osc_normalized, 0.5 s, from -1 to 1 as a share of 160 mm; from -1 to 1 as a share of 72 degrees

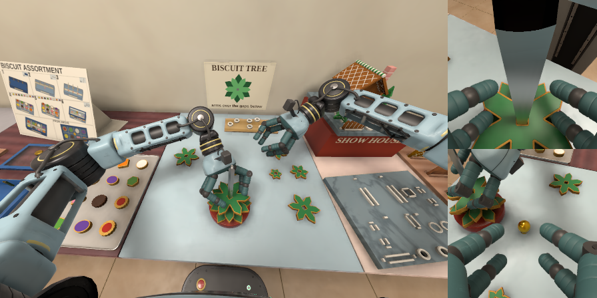R 465 -104 128, -27 75 -60, 94 34 0, 35, tips 19 -26 131, 19 25 131, -19 26 131, -19 -25 131. L 303 -11 82, -67 -41 -62, -52 85 0, 46, tips 19 32 118, 19 -30 117, -19 -38 119, -19 38 119. Base. Head 3 47. Camera 133 4 459, 68 4 -73, 5 -100 0

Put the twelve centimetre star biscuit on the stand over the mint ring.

[0.000, 0.000, 0.000, 0.000, 0.000, 0.000, 0.37, 0.000, 0.000, 0.000, 0.000, 0.000, 0.000, 0.000, 0.000, 0.000, 0.000, 0.000, 0.000, 0.036, 0.023, 0.027, 0.000, 0.000, 0.000, -0.39, 0.000, 0.088, 0.077, 0.000, -0.105, 0.081, 0.000, -0.130, 0.091, 0.000, 0.115, 0.087, 0.000, 0.000, 0.000, 0.000, 0.000]
